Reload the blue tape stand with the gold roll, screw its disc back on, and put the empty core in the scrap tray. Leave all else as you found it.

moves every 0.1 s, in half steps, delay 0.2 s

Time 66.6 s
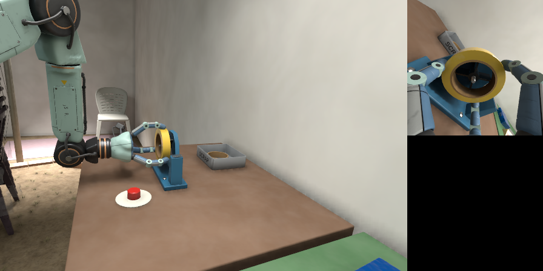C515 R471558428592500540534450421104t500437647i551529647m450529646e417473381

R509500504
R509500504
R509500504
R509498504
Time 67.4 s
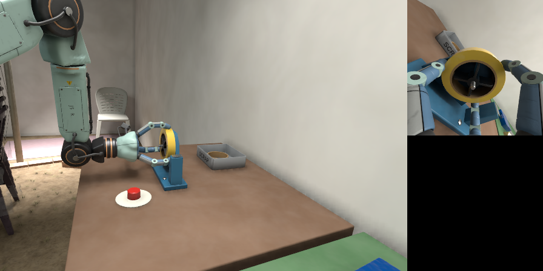C515 R475558429592500539534450421104t500437647i551529647m450528646e419474380

Ri471480496m530481495
R502500502500500500500t500513501i485490500m515490500
Rt500501500i499500500m500500501
R500500500t500498500i502501500m498501500
Rt500496500i504502500m497502500
R493498496t500493500i508504500m492505500
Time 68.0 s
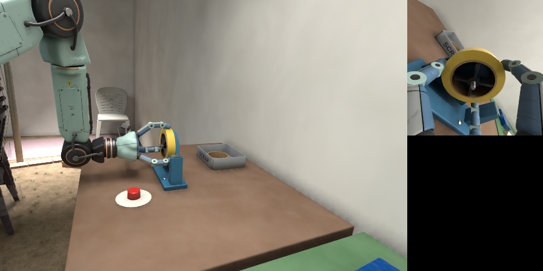C515 R475558429592500539534450420106t500436647i552530647m449529647e419474380

R479500492m491506500
R468500487t500499500i504503500m494504500
R462500484t500502500i501501500m498501500
R468500485m501500500
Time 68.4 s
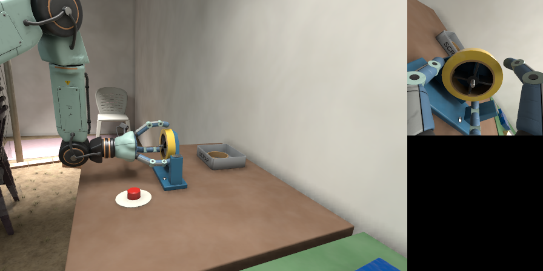C515 R473558428592500539534450421121t500429647i559533647m442533647e418474381

R485500493
Rt500501500
hold
hold
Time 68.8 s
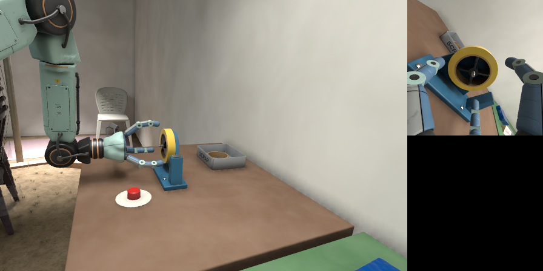C515 R467558426592500539534450421122t500431647i560534647m440535647e415473381

hold
hold
R500502502
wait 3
R498498498498498502500t500511500i490494500m509494500
R496498497495496505500m510494500
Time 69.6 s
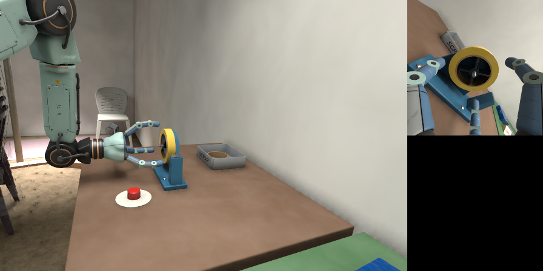C515 R467559426592500539534450421121t500431647i560534647m440535647e415473382

R493498493490492510500t500510500i490494500m509494500
R492498488485488515500t500505500i490494500m510495500
R489498484480486518500t500504500i490494500m510494500
R488498479478484520500t500504500i490494500m510494500
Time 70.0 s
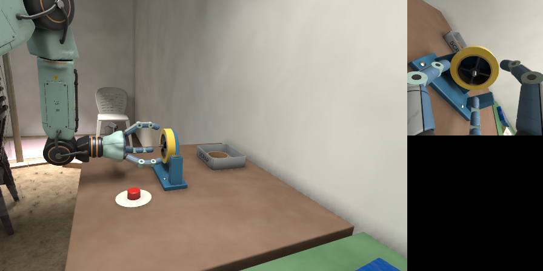C515 R466558425590506542539448424101t500442647i550529647m449529647e415470379

R489496475477482522500t500507500i490494500m510494500
R491496474475480522500t500508500i490494500m510494500
R493498472473480521500t500508500i495498500m509495500
R494498468474480519500t500511500i495498500m505497500
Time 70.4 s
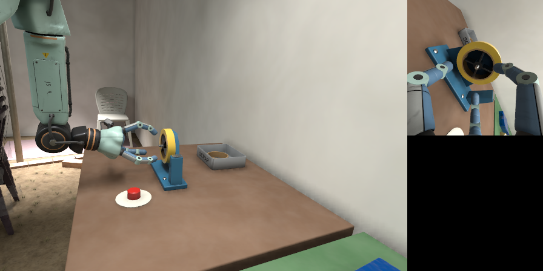C515 R463558421583526550555444438080t500447647i539522647m460523647e415458367

R494498468476478518500t500512500i497498500m503498500
R496498469474478517500t500503500i494496499m505497499
R498500469474478515500t500509498i485491496m514492496
R498500469474478515500t500504499i495497499m505497499
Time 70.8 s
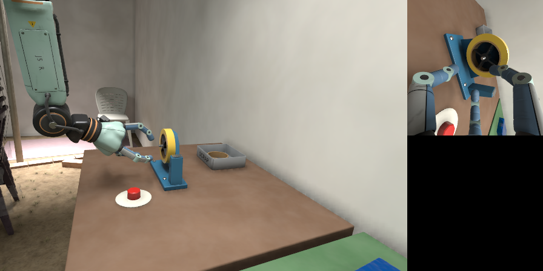C515 R461559415569547555571443459060t500460647i532519647m468518647e415447351

R498500469473476513500t500503500i503502501m497502501
R498500469473476511500
R500502469473476511500
R502502472474476509500
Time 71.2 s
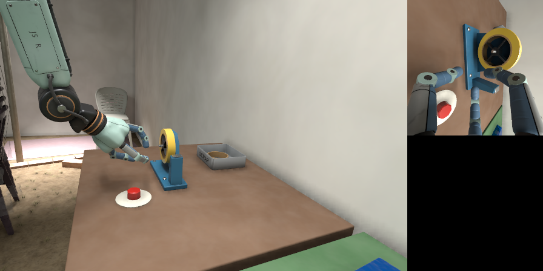C515 R460559408554564555582445484045t500466646i525514645m475514646e413440338

R502502472474476509500m499501500
R502504472474476509500
R503504474474474509500
R503504474474474509500
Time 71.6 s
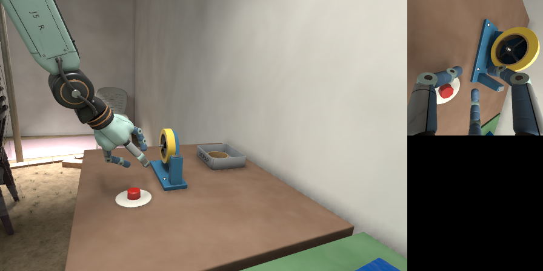C515 R460560401539578549586450510054t500465646i530517647m470517647e411437330

R503504476474474507500
R505506476474474507500
R505508476474476509500
R504510478474476509500
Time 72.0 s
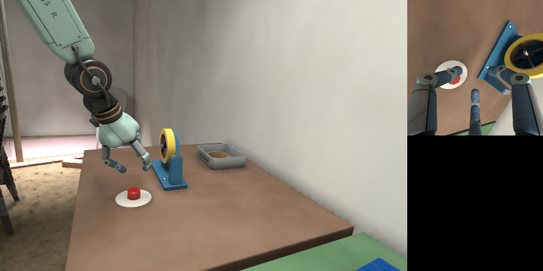C515 R460561395525589539584460537054t500465646i530517647m470518647e411437328

R504510480474476509500
R503512484474476509500
R503512486474474509500
R502514488476476509500
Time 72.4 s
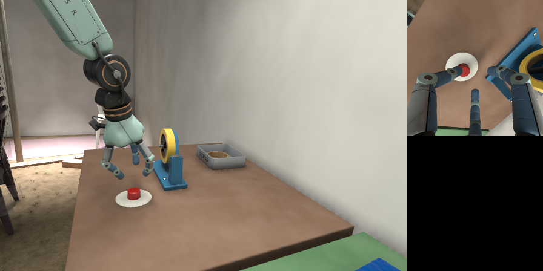C515 R461563390513596524577475558054t500465646i530517647m470518647e414438330

R504514493478478510500
R503512495480482508500
R500508498487488505500
R500506500493492503500
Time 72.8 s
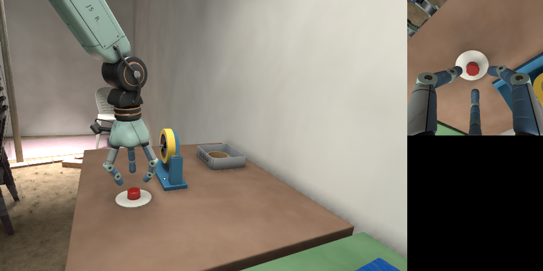C515 R461566387503600507566492575054t500465646i530517647m470518647e419441336

R500504500496496501500
hold
R500500500
hold
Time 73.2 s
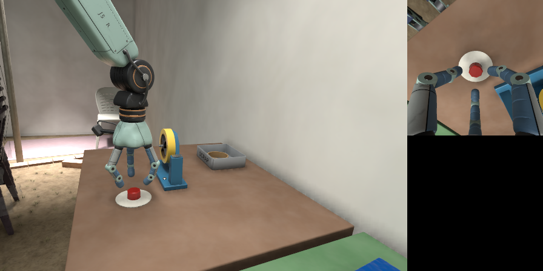C515 R461568387500600500561500580054t500465646i530517647m470518647e421443339

hold
R502508500t500505500i495497500m505497500
R502516500
R502522502t500505500
R504526503t500505500i495497500m505497500
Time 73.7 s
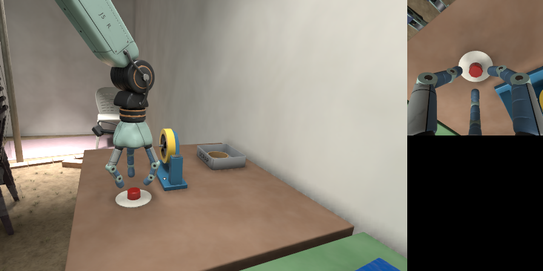C515 R461568387500600500561500579053t500466646i530517647m470517647e421443339

R502528500t500505500i495497500m505497500
R502526500t500505500i495497500m505497500
R500520500t500505500i495497500m505497500
R500512502t500505500i495497500m505497500
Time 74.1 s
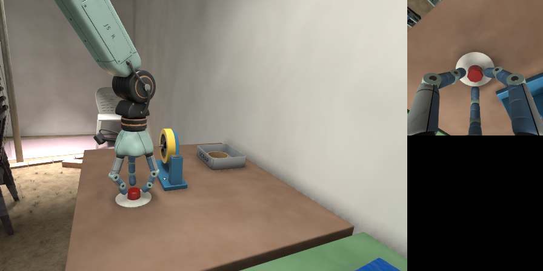C515 R462574387500600500561500579038t500473646i523513647m476514647e424446342

Rt500505500i495497500m505497500
Rt500503499i495497498m505497498
Rt500511495i485492492m515491492
R500502500t500519490i476486484m524486484
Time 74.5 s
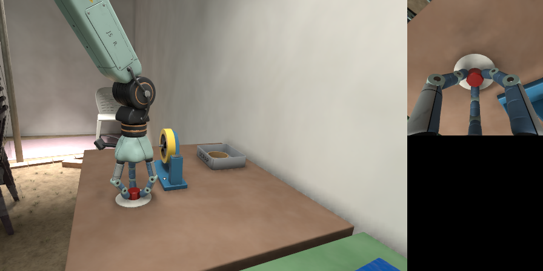C515 R462576387500600500561500579029t500477647i519511648m480511648e425447343

Rt500521489i474485483m526486483
hold
hold
R500494500
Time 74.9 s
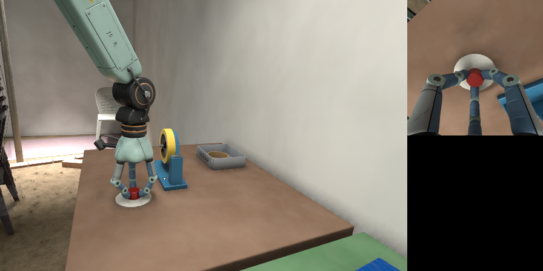C515 R462577387500600500561500579026t500479646i518511646m482509646e425447343

R500488500502500498500
R500482502509502498500
R498478502513504495500
R495474505518504491500
R494474511525506487500
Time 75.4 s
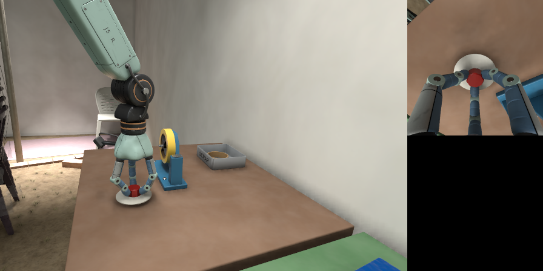C515 R462574387501600503561497579026t500479646i518511646m482509646e424445341

R491478514530506484500
R491482516530506484500i475484483m526488484
R490484520530506482500
R489484524529506477500
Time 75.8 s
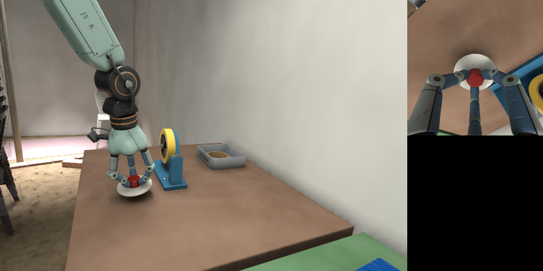C515 R461569390511597520563477574026t500479646i518511646m482509646e418440334

R489484526528506475500
R488486528526504475500
R487486532524504474500
R487486534520504471500
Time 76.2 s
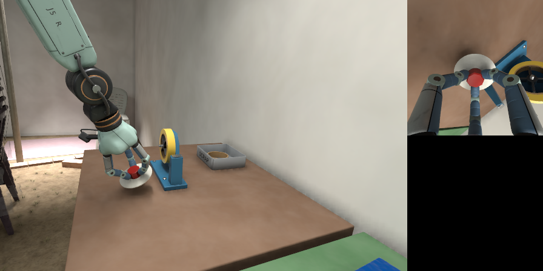C515 R459565395528588540560452564026t500479646i519510646m482510646e413438331

R489488534519502469500
R491490533515502466500
R491492533513504466500
R491492533509504465500
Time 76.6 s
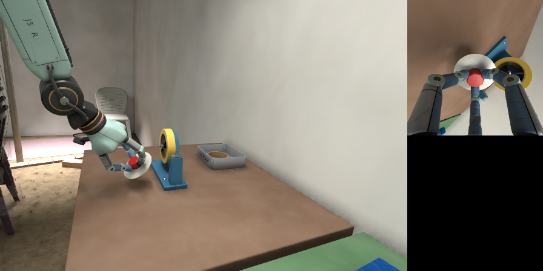C515 R457562403546573551549431553026t500479646i519510646m483510646e412438334

R493492533507504465500
R496494532505504464500
R496496532503504464500
R498498530503506464500
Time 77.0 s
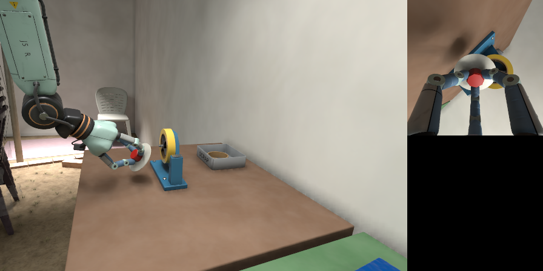C515 R456560410564554554530417547026t500479646i519510646m483510646e413443347

R500498531503508464500
R500498529501508464500
R503500527501510464500
R507502524501512465500m525488485
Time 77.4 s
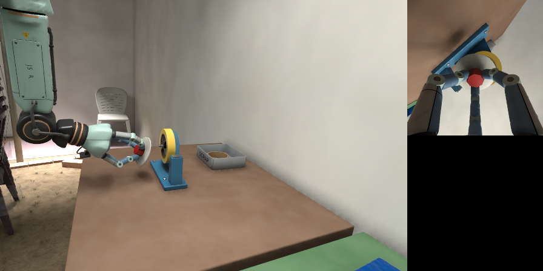C515 R456558417579534552509411544026t500479646i519510646m483510646e412453363

R512504521502514468500
R514504519502512472500
R515504515500510480500
R518504512501508486500
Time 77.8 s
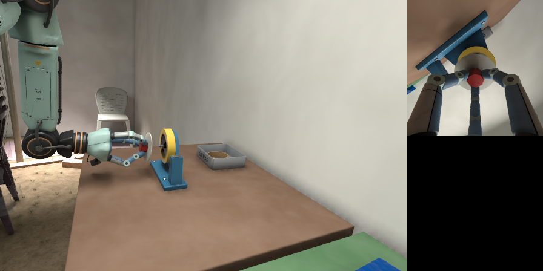C515 R457558422589511544489411544026t500479646i519510646m483510646e410465377

R517504507502504492500
R513502505501502496500
R507500504500500498500
hold
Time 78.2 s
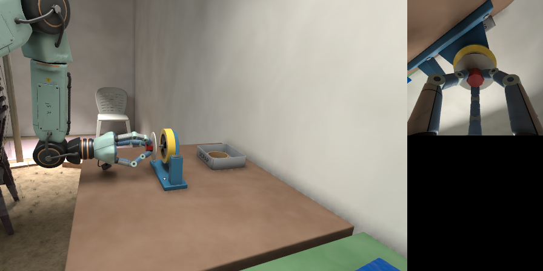C515 R461559424592501539482412544026t500479646i519510646m483510646e411473383

hold
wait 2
R502498500
R508498502
R512500502
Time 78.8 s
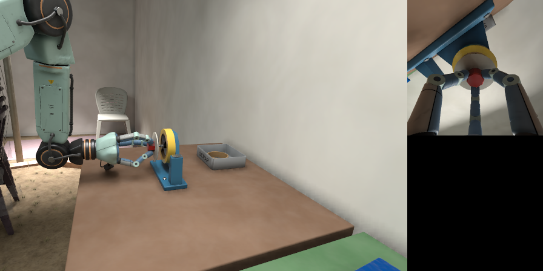C515 R462559425592500539481412544026t500479646i519510646m483510646e412473383

R511500504
R509500504
R509500504
R509500504
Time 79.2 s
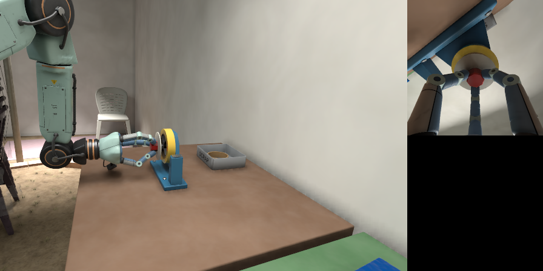C515 R464559425592500539481412544026t500479646i519510646m483510646e413473382

R511500504
R511500504
R509500504
R507498504
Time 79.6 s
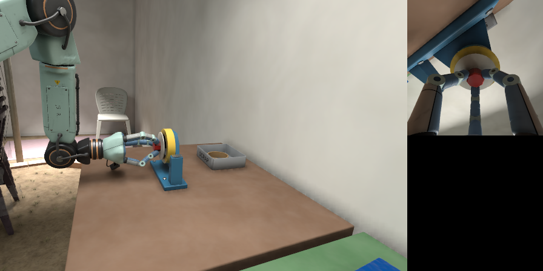C515 R467559426592500539481412544026t500479646i519510646m483510646e415474382

R500500500
hold
Ri473485483m524488486
hold
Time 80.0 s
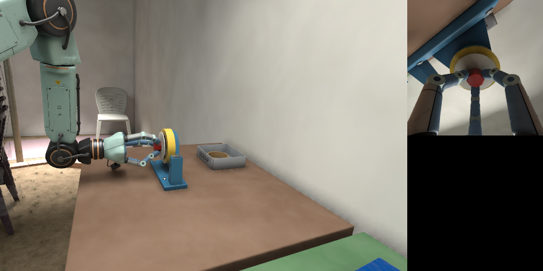C515 R467559426592500539481412544026t500479645i519510646m483510646e415474382

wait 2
R500498500513500507500
R502500500532500515500
R502500500562500525500
R502500500589500536500
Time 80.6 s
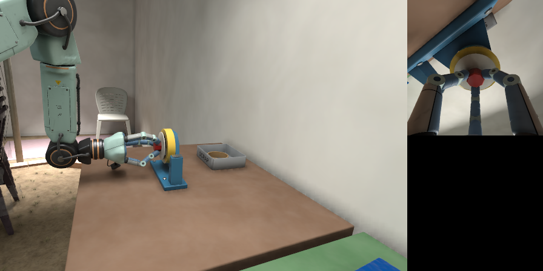C515 R467559426592500539483410541026t500479645i519510646m483511646e415473382

R502500502600500543500
R502500502601500543500
R502500502601500543500
R502500502601500543500
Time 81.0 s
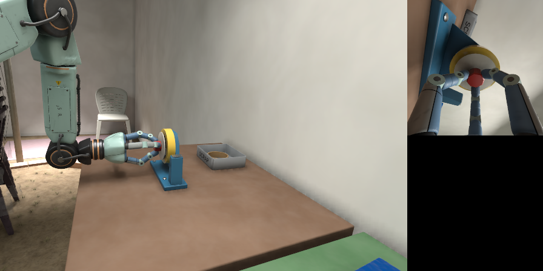C515 R467559426592500539507402483026t500479645i519510646m483511646e415474382

R502498502601500543500
R502498502601500543500
R502498502601500543500t501519491i472485482
R502498502601500543500
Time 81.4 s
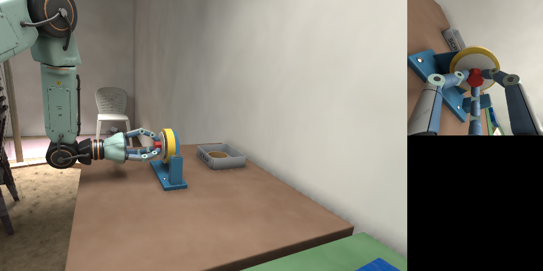C515 R467559427592500539533448422026t500479645i519510646m483511646e415474382

R500498500603500543500
R500498500601500543500
R500498500600500543500
R498496500601500543500
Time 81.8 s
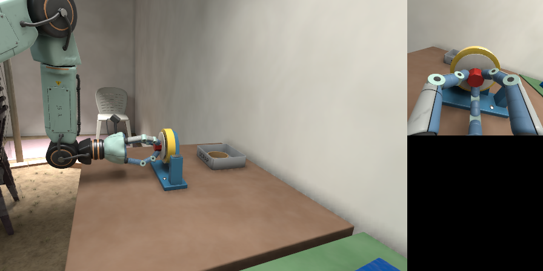C515 R467559427592500539538529412026t500479646i518511646m482510646e415474382

R498496500601500543500
R498498498594500539500
R498498498558500524500
hold
